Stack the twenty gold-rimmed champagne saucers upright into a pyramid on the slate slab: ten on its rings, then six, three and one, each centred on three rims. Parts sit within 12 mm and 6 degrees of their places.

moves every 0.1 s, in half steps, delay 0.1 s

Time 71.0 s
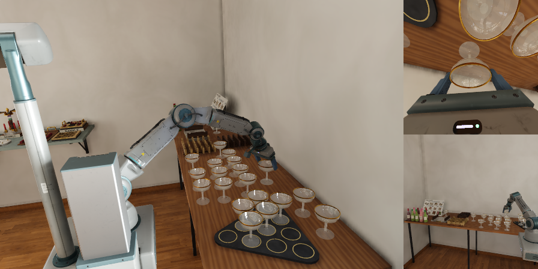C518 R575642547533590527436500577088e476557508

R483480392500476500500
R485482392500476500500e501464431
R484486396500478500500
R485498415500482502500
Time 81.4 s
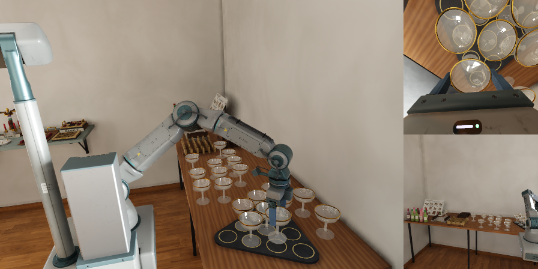C518 R558642448500600500558500582090e485555486

R500528502
R500534502500500498500
R500532500
R498526498
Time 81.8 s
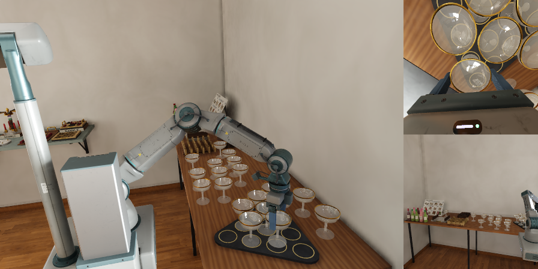C518 R559648449500600500558500582090e486557487

R498516500
R500510502
hold
R500500500
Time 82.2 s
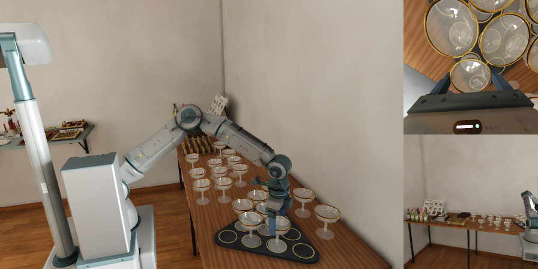C518 R558652448501600500558499581090e487559487

hold
hold
R500500500500500500510
hold
hold
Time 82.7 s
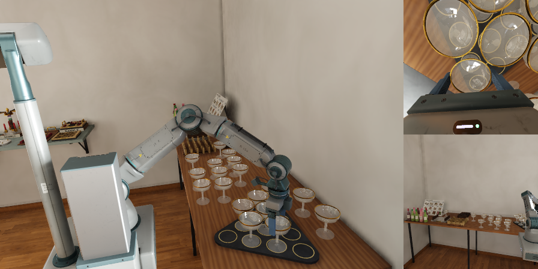C518 R558652448501600501558499581100e487559487

hold
R500494500
R500486500
R498470502
R495450507
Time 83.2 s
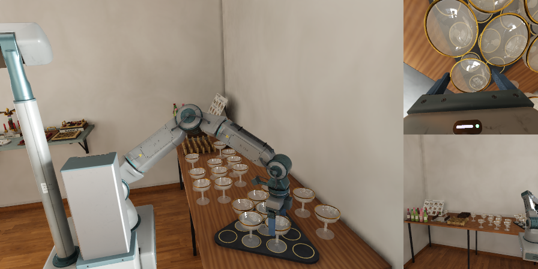C518 R558650448501600501558499581100e486557487

R482444521498496502500
R467454541498490502500
R451476563500484500510
R439490577500480500500
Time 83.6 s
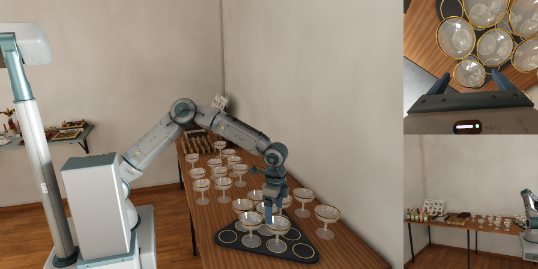C518 R554640454500600500554500584100e478549491

R431498586500476500500
R431500590500474500500
R431500588500472502500
R431500586500470502500
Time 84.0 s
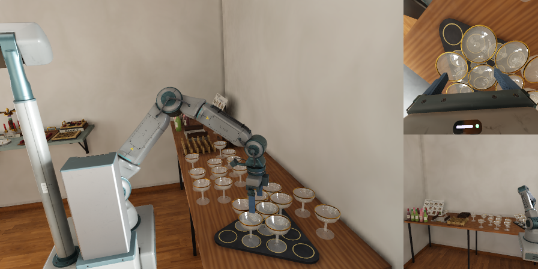C518 R542640470501600500541500591110e467542497

R433502586500470500500
R431500586500470500500e438472520
R431500588500468500500e438476518
R431500588500468502500
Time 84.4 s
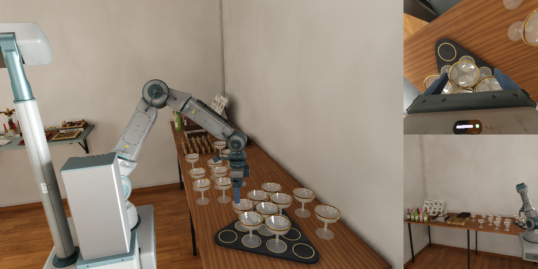C518 R525640491501600500517500599110e451533502

R431500586500468502500
R431500586502470500500
R433502588502470500500
R431502588500472500500
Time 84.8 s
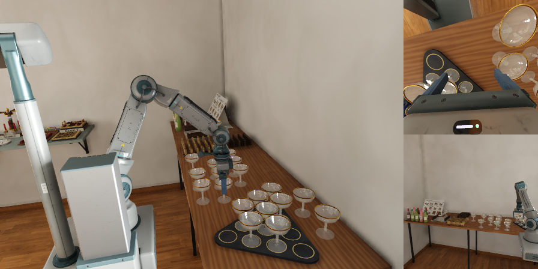C518 R513641507500600500497500600110e442530503

R433502588500474500500
R431502586500476502500
R439508575500480502500
R454520559500486500500
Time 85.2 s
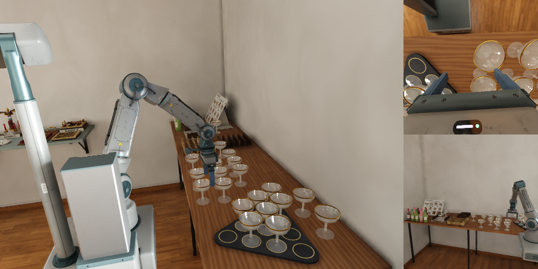C518 R497641527500600500476500597110e431528506

R472524538502492500500
R485522520
R495514507
R498506502500500500500
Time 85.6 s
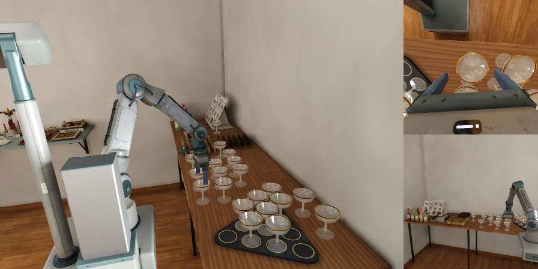C518 R492646534500600500471500596110e431529509

hold
hold
hold
hold
R500516502
